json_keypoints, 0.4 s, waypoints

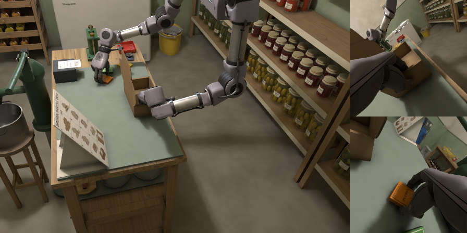R 521 -224 830, 0 0 -100, 58 82 0, 51, tips 15 13 124, 23 79 126, 5 79 125, -12 42 56, -28 39 51. L 326 100 855, 1 -17 -99, -5 98 -17, 4, tips 16 -42 123, 22 -61 125, 5 -61 124, -12 -43 55, -28 -40 51. Base. Camera 518 1134 1726, -22 -72 -66, -97 24 6
{"right": {"points": [522.0, -224.5, 949.5, 500.8, -253.3, 829.5, 542.1, -195.1, 829.5], "thumb": [14.6, 12.8, 124.2], "index": [23.4, 79.3, 125.6], "middle": [5.0, 79.1, 125.5], "ring": [-11.7, 42.2, 56.4], "little": [-27.6, 39.5, 50.8]}, "left": {"points": [324.5, 120.4, 973.0, 325.1, 112.4, 852.6, 326.4, 88.4, 856.7], "thumb": [15.6, -41.7, 122.7], "index": [21.7, -61.4, 125.1], "middle": [5.0, -60.8, 124.0], "ring": [-11.8, -43.1, 55.5], "little": [-27.8, -40.3, 51.1]}, "base": [0.0, 0.0, 0.000]}

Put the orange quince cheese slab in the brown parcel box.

{"right": {"points": [494.5, -222.8, 1022.4, 480.0, -246.7, 902.3, 509.4, -198.3, 902.5], "thumb": [15.6, 26.7, 122.4], "index": [22.5, 73.0, 125.1], "middle": [5.0, 71.7, 124.1], "ring": [-11.5, 41.8, 56.6], "little": [-27.3, 39.2, 51.5]}, "left": {"points": [324.4, 120.5, 972.7, 325.1, 110.2, 852.7, 326.1, 90.6, 856.0], "thumb": [17.4, -55.0, 117.2], "index": [20.6, -51.8, 121.6], "middle": [5.0, -53.2, 120.4], "ring": [-11.7, -43.0, 55.5], "little": [-27.6, -40.4, 51.1]}, "base": [0.0, 0.1, 0.000]}
